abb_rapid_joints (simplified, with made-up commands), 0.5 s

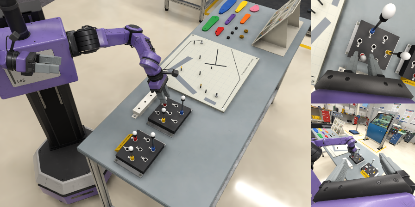R joints 137 43 82 138 69 17 32, 302 107 1195, 22 94 -25, 91 -11 40, 94. L joints 127 130 61 135 19 117 14, 319 515 881, 23 24 -94, 73 -68 0, 31. Torso joints 686. Base. Camera 1157 154 1869, -62 23 -75, 36 93 0
T_ROB_R: MoveAbsJ [137.1,43.4,82.3,137.8,69.2,16.6,32.1], v10, fine, tool0;
T_ROB_R: g_MoveTo 94.0;
T_ROB_L: MoveAbsJ [127.4,129.7,60.6,134.8,18.9,116.8,13.9], v10, fine, tool0;
T_ROB_L: g_MoveTo 30.9;
Set_torso [686.5];
Set_base [0.0,0.0,0.0];

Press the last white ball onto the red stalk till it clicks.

T_ROB_L: MoveAbsJ [125.0,127.8,71.3,138.6,21.4,126.7,10.5], v100, fine, tool0;
T_ROB_L: g_MoveTo 59.9;
Set_base [-0.1,0.0,0.0];
